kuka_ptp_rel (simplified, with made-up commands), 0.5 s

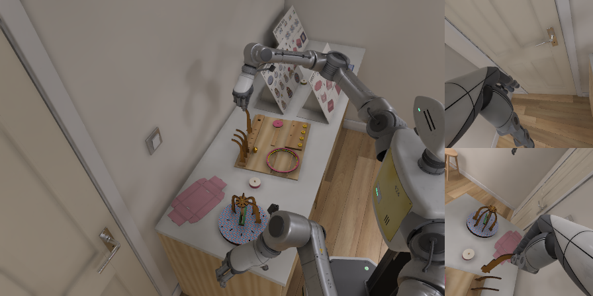R joints 44 86 -22 95 116 -79 -42, 592 -473 396, 4 -1 -100, 45 89 1, 0, tips 17 42 134, 18 56 135, 7 48 68, -11 47 60. L joints 70 72 -50 137 65 -101 92, 569 248 415, 0 0 -100, -96 -29 0, 104, tips 9 10 133, 25 -112 135, 6 -113 135, -11 -113 131. Torso joints 802. Base. Camera 531 625 1310, 11 -68 -73, -99 -8 -7

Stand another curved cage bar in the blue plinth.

R: PTP_REL {A1 2.02, A2 -0.88, A3 -3.96, A4 20.48, A5 -11.26, A6 11.78, A7 25.61}
R: GRIP(0.3)
L: PTP_REL {A1 -0.07, A2 0.01, A3 -0.03, A4 0.04, A5 -0.08, A6 0.04, A7 0.02}
